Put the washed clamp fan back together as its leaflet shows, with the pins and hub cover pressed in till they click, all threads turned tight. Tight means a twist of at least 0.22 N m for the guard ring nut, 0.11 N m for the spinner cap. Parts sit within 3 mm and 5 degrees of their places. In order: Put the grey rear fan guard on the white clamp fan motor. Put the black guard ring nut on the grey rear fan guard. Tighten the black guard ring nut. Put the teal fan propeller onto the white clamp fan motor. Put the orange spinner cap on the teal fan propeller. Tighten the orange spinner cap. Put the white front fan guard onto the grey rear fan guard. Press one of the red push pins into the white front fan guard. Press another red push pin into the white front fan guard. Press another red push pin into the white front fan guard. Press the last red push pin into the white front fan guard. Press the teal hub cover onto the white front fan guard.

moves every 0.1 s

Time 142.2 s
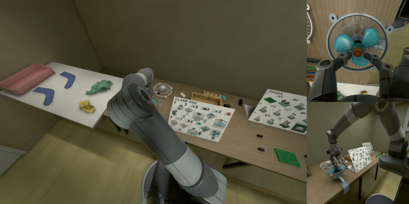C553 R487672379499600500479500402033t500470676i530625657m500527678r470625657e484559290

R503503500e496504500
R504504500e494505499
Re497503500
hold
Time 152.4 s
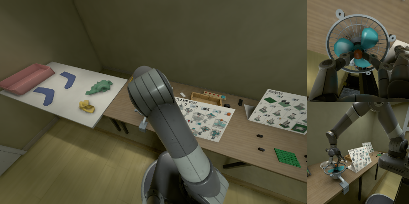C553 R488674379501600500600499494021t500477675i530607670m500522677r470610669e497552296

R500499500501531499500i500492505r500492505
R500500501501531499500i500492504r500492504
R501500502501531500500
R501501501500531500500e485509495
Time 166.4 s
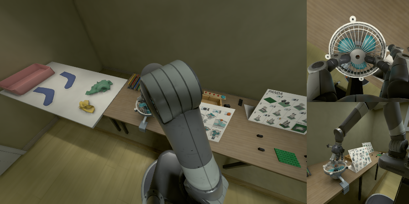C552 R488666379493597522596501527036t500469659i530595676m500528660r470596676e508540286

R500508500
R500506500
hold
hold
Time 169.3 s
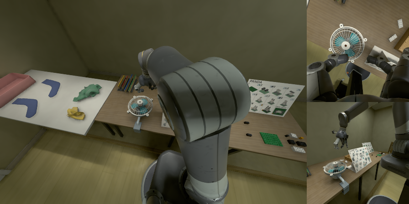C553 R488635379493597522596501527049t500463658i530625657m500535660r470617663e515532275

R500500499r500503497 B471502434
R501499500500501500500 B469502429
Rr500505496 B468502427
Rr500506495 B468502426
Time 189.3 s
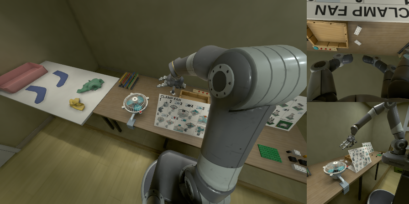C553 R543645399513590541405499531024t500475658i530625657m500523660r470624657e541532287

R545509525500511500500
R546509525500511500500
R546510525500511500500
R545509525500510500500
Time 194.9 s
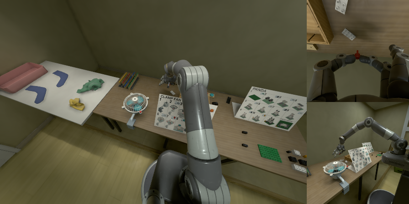C553 R537677442512591540404501527008t500482657i530597676m500514660r470595676e537567328

R451489490500490501500
R451490489500490500500
R450490488500489500500
R451491486500489500500
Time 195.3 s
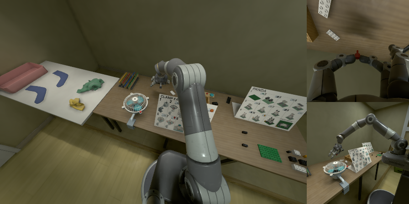C553 R515672437505591542401500511008t500482657i530596676m500514660r470595676e531563323

R453490485500490501500
R452490484499490501500
R452490484499489500500
R453491482500489500500
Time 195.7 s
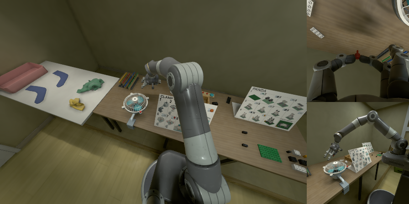C553 R493668430498591541400500495008t500482657i530596676m500514660r470595676e525559319

R453491481500490500500
R453489482500490500500
R452490482500489501500
R453491482500489501500
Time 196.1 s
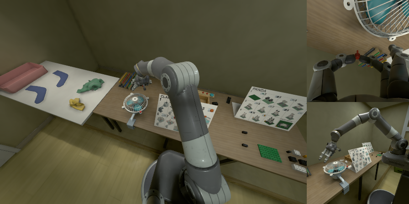C553 R472664422491591541402500479008t500482657i530596676m500514660r470595676e520557316

R454490482500489500500
R454492482500490500500
R459504484500491500500
R467516487500492500500
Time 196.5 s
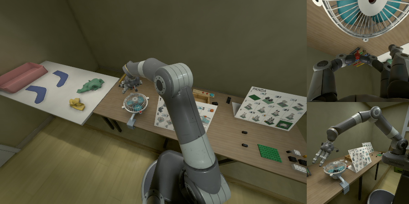C552 R452662414485591539407500464008t500482657i530596676m500514660r470595676e514558314

R481522493
R493520497500499501500
R500512499
R501503500
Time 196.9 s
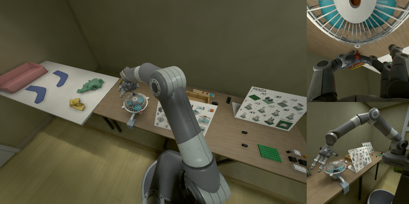C553 R447670412484591538408500460008t500482657i530596676m500514660r470595676e511561315

hold
hold
hold
R500502500
R500504500
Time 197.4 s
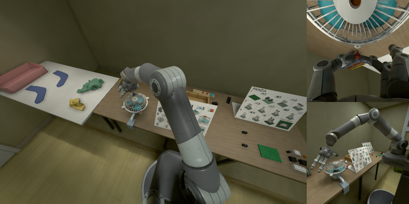C553 R447670412483591538408500460008t500482657i530596676m500514660r470595676e511561316

R500506501
R500506501
R500505501
R500505500
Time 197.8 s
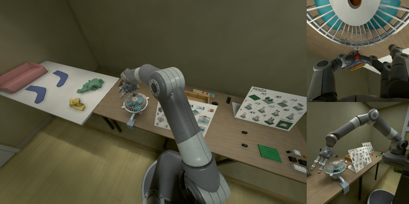C553 R447673413483591538408500460008t500482657i530596676m500514660r470595676e511563317

R501505500501500500500
R501505500
R500505500
R500506500
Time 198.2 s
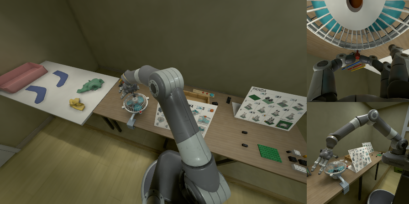C553 R447675413483591539408500460008t500482657i530596676m500514660r470595676e510564317

R500506501
R500505500
R500506499
R499508499
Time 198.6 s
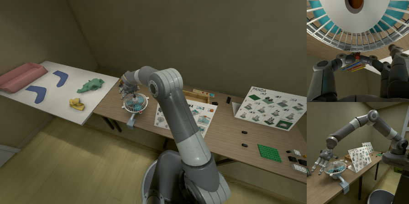C552 R447677413483590539408500460008t500482657i530596676m500514660r470595676e510565318

R499509499e496504501
R499508499e496503501
R500509499e497504502
R500511499e498505502
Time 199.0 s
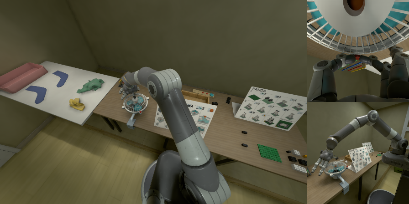C552 R447678413483590540408500460009t500482657i530596676m500514659r470595676e509565318

R500512499e498505502
Re498504502
R500500500500500500500
hold
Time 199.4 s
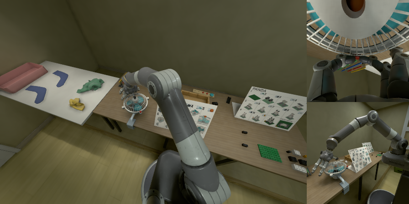C553 R447679413483590539408500460008t500482657i530596676m500514659r470595676e509566318

Ri500499500m500479486
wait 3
R499501499t500512494m500479487
R499500499499500500500t500506497m500489494
Rt500499500m500499500
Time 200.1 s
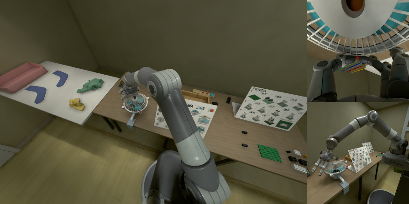C553 R447679413483591539408500460009t500481657i530595676m500513660r470595676e509566318

Rt500498500m500502500
R500498499t500497500m500503500
R500488500t500497500m500504500
R502477502t500494500i500510495m500507500r500510495
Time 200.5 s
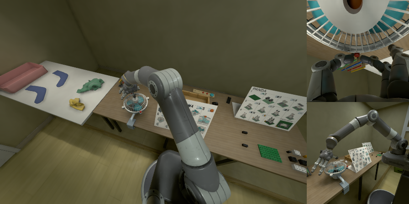C553 R447675413483591539408500460016t500478658i530595676m500517660r470595676e510565317

R512474509500504500500t500496500i500519490r500519489
R523478518500507500500t500498500i500520488r500520488
R532491526500508500500i500515490r500518488
R540503530500509500500i500510491r500511492
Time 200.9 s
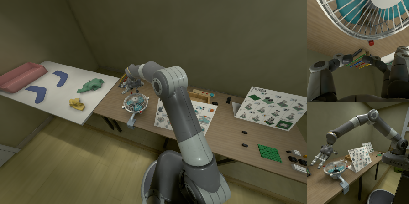C552 R458669422487591540405500470024t500475657i530615665m500522660r470618662e513562318

R543509530500510500500i500511491r500508494
R544508528500510500500r500505496
R545509525500510500500i500507493
R546508524500510500500i500504497r500501499
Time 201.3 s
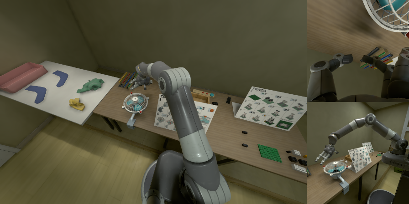C553 R478673434493591541401500485024t500475657i530622659m500522660r470625657e519567323

R548509521500510499500i500503497
R548508518500510499500i500503497
R549509515500510500500i500501499r500502498
R550509514500510500500
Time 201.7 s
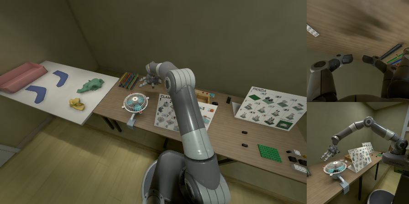C553 R500677442500591541400500501024t500475657i530625657m500522660r470623659e525571328

R551509512501510500500
R550508508501510500500
R551509505500510500500
R551509504500510500500
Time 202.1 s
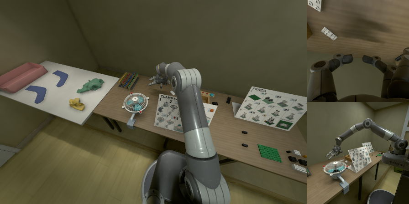C553 R522681446506591541401500516024t500475657i530625657m500522660r470623659e533573330

R552509502500510499500
R552509499500510499500
R551509498500510500500
R552509498500510500500
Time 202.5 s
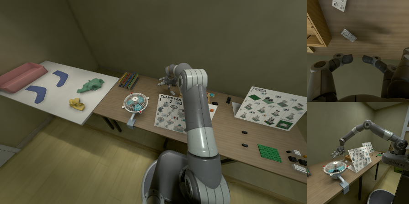C553 R543684446512591540404500529024t500475657i530625657m500522660r470623659e540574332

R552508498500510500500
R551508498500510500500
R551509498500510499500
R552510498500510499500
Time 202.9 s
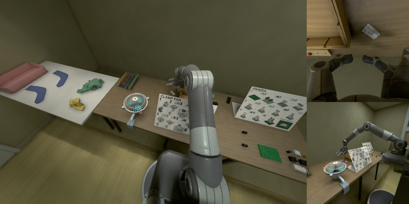C553 R569689444519591537411501546024t500475657i530625657m500522660r470623659e548576333

R552509498500510500500
R552508498500510500500
R552508498500510500500
R551508498501509500500
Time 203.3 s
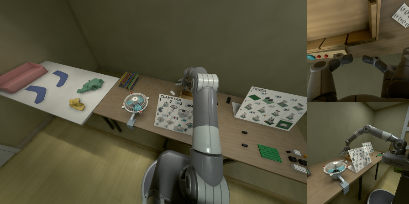C553 R592693444524591533419500559024t500475657i530625657m500522660r470623659e557582335

R551509498501509499500
R552509499500510499500
R551509499500510500500
R551509498500509500500
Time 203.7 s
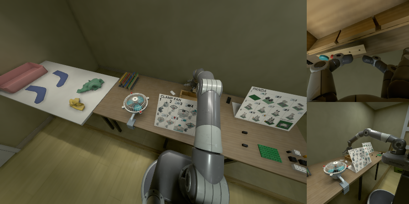C553 R615697443529591529429500570024t500475657i530625657m500522660r470623659e566591337

R549508498501508499500
R545508499501508499500
R535506499500506500500
R525504499500504500500
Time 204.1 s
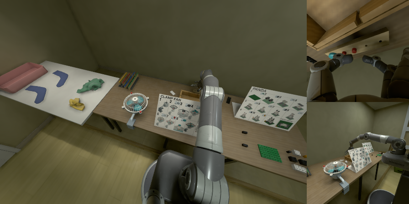C553 R633700442532591526437500577024t500475657i530625657m500522660r470623659e575604338

R513501499
hold
hold
hold
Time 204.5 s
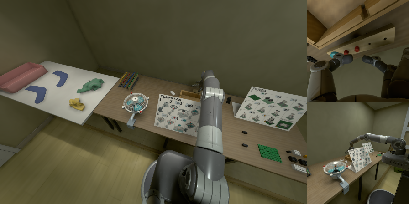C553 R635700442533591526438500578024t500475658i530625657m500522660r470623659e577606338

R501507500501501499500
R502514500
R501516500
R501512500t500504500m500496500r500502498
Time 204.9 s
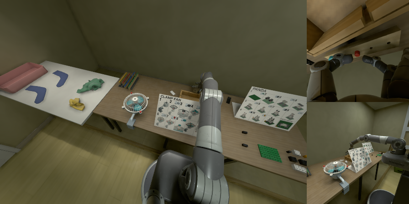C553 R636706442534590526438500579024t500475657i530625657m500522660r470623659e577609338

R501507499t500505500m500495500
R500504499m500495500
Rt500504500m500495500r500502498
Rm500495500
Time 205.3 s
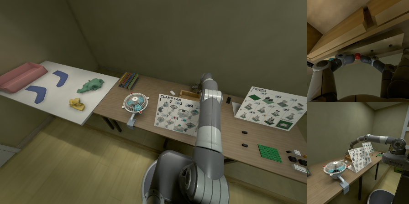C553 R636707442534590526438500579012t500480658i530625657m500516660r470622659e577610338

Rt500503500m500495500
Rt500501499i500499501m500496498r500502498
R500498500t500506496i500494505m500489493r500499500
R500488500500501500500t500511493i500493506m500481488r500496504
R498476500500502500500t500512493i500493506m500481488r500493505
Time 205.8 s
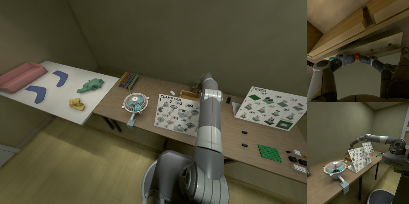C553 R636705442534590526439500579009t500481657i530620661m500514659r470618663e577609338

R489467497500504501500t500513493i500492506m500479488r500493505
R477465494499506502500i500492506r500492506
R462474490499506502500i500492506r500492505e471462499
R452486487499505502500t500513493i500492505r500493505
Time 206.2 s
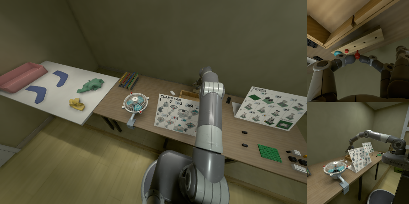C552 R626692440534591524445499583008t500482657i530612668m500513660r470609669e569593337

R448491486498504501500i500492505r500497502
R447491485498504501500r500497502
R448492485499504501500i500494503m500479487r500501499
R447492485499504501500
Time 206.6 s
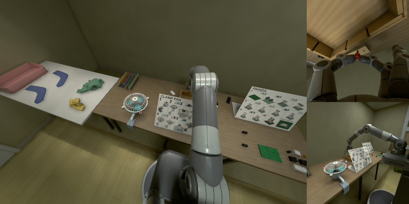C553 R606688434533592521449499586008t500482657i530604672m500513660r470603673e554579334

R447492486498504501500i500496502
R448491486498503501500i500495502
R448492486498502501500
R448492485499502500500
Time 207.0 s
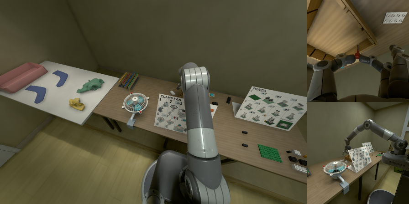C553 R580684426533593518454499589008t500482657i530597675m500513659r470603674e540571330

R448492485499503500500i500497501
R447491486
R448491486499502500500
R448492485499502499500
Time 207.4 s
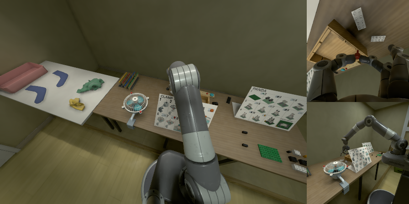C553 R556680420534593517457499590008t500482657i530594676m500513659r470603674e526565324

R448492486
R448492486499501499500
R448492485
R448492485499501499500
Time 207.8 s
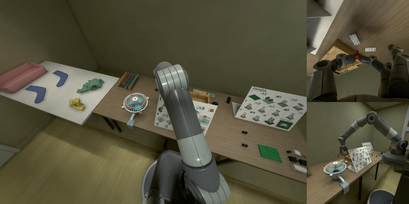C553 R533677413535592516458500591008t500482657i530594676m500513659r470603674e514562317

R448492486500501499500
R448492486500501499500e472501486
R448492485500501499500
R448492485500501498500
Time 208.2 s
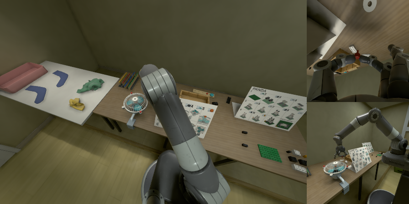C553 R510673407537592516459501591008t500482657i530594676m500513660r470603674e502562311

R450492486
R454493487501500499500
R464494490501500499500
R475496493
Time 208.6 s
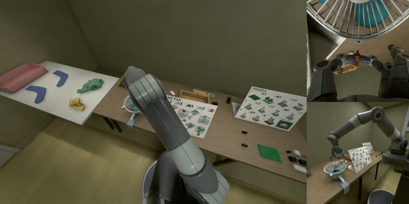C552 R490670401539591517460500592008t500482657i530594676m500513660r470603674e494564306

R488498497
R497500499500500500500
hold
hold
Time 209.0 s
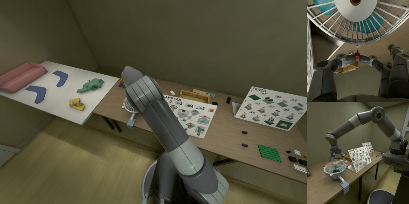C553 R487670400539590517460500592008t500482657i530594676m500513660r470603674e492565305

R501501500
R501503500
R501505500
R500506500
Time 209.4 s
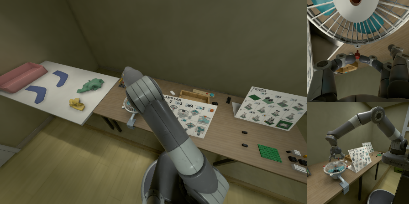C553 R487671400539590517460501592008t500482657i530594676m500513660r470603674e492565306

R500506500
R501505500
R501505499
R501505499
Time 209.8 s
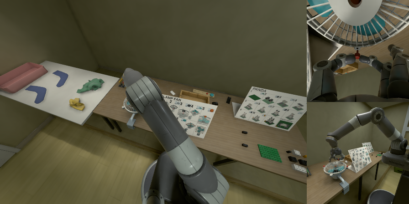C553 R487673400539590517460500592008t500482657i530594676m500513660r470603674e492566306

R500505500
R500506500
R501506500
R501505500
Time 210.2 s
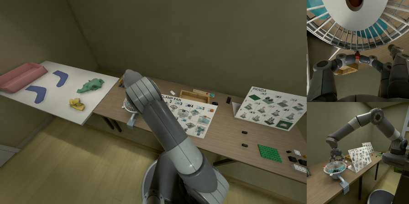C553 R487676400539590517460501592008t500482657i530594676m500513660r470603674e491567307

R501505500
R501507500
R500508500
R500507499
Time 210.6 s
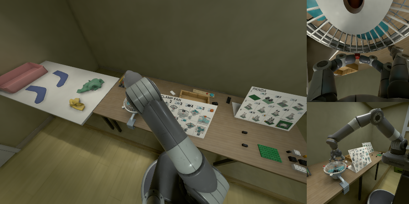C552 R487678400539590517460500592008t500482657i530594676m500513660r470603674e491568308

R501508499
R501510500
R500512500
hold
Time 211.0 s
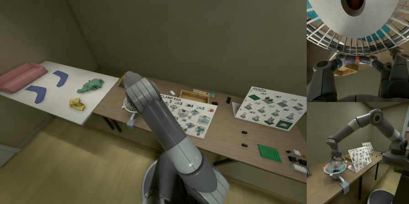C552 R487679400539590517460500592009t500481657i530594676m500513660r470603674e491569308

R500500500
hold
hold
hold
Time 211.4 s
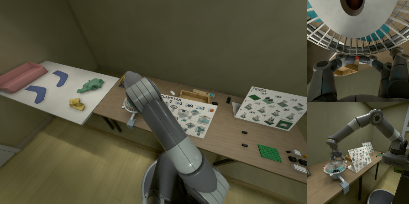C552 R487679400539590517460500592009t500481657i530594676m500513660r470603674e491569308

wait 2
R500500499t500510495m500484491r500504498
R500499499t500503498m500494497r500501499
Rt500499500m500501500r500499500
R501498500t500497500m500502500r500499501
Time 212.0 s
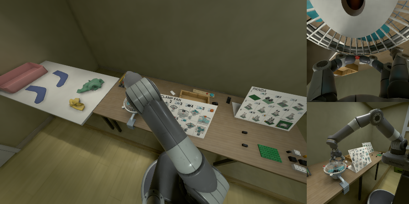C553 R487679400539590517460500592010t500481657i530594676m500514660r470603673e491568308

R502489500t500496500m500503500
R506480501t500495500m500503499
R522484505500501501500i500514493m500507499r500510493
R539496509i500517491m500506500r500515489
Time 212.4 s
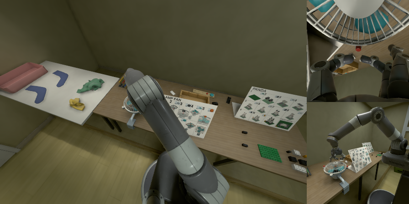C552 R492673401539591517460500592019t500476657i530597675m500518660r470605672e494565307

R549504512i500520488r500512491
R551507512499501501500i500518488r500512491
R551507511t500500501r500508493
R551507512500501501500i500508493r500507494
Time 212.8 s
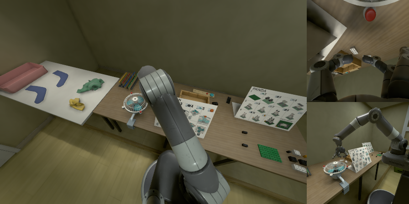C552 R511675406538591515461501592024t500475657i530619662m500522660r470619661e503562312

R551507512
R551507512501501501500i500503498
R551508511
R551507511
